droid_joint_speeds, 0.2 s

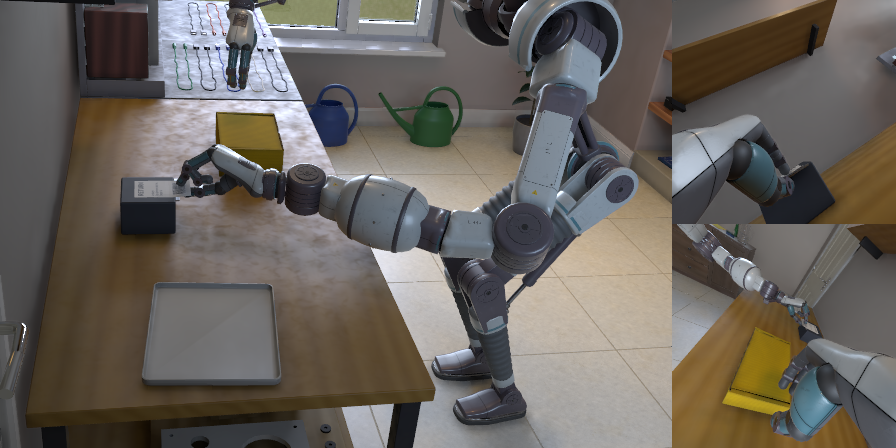R joints 143 55 -120 99 125 -46 -44, 741 -221 920, -1 -1 -100, 32 95 -1, 38, tips 21 29 153, 30 87 154, 6 87 154. L joints 62 45 -38 97 -27 -14 79, 910 239 843, 78 -24 -57, -55 16 -82, 0, tips 22 -44 153, 25 -71 155, 8 -54 93. Torso joints 354. Base. Camera 1028 1817 1633, -24 -85 -48, -97 22 9

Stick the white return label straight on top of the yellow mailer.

[0.00, 0.00, 0.00, 0.00, 0.00, 0.00, 0.00, 0.68, 0.000, 0.000, 0.000, 0.000, 0.000, 0.000, 0.000, 0.000, 0.000, 0.00, 0.00, 0.00, 0.00, 0.00, 0.00, 0.00, 1.00, -0.002, -0.012, 0.000, 0.000, 0.015, 0.000, 0.000, 0.000, 0.000, 0.000, 0.000, 0.000, 0.00]
